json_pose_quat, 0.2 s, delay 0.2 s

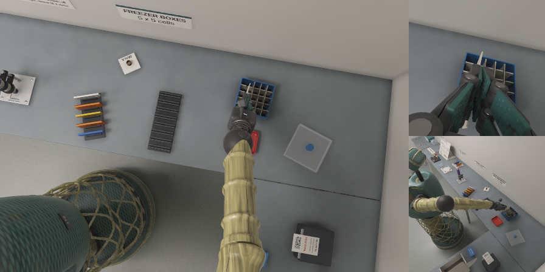R 892 -4 932, 58 46 -67, 62 -79 -1, 1. Camera 625 -121 1907, 8 10 -99, 82 -57 1
{"arm": {"position": [0.892, -0.004, 0.932], "rotation": [0.136, -0.865, -0.297, -0.380], "gripper": 0.001}}

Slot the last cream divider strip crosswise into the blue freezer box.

{"arm": {"position": [0.900, -0.007, 0.932], "rotation": [0.142, -0.861, -0.310, -0.378], "gripper": 0.000}}
